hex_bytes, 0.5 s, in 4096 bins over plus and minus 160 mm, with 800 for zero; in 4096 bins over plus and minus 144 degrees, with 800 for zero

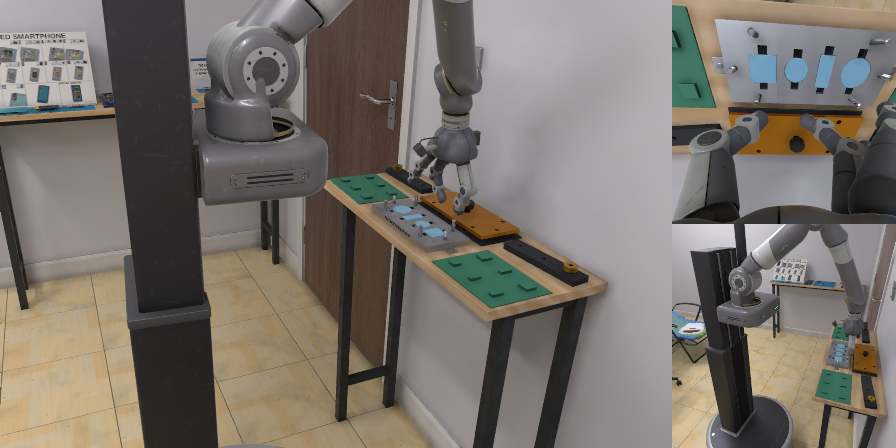R 275 500 1291, 6 100 7, -42 -4 91, 42, tips 0 -34 176, 30 120 161, 0 32 178, -30 117 163. Base. Camera 1427, 1 40 91, 100 -3 0

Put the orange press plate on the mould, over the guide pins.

49496683581E8357FEB6D8008008008008107F580080080080081E7ED800800800
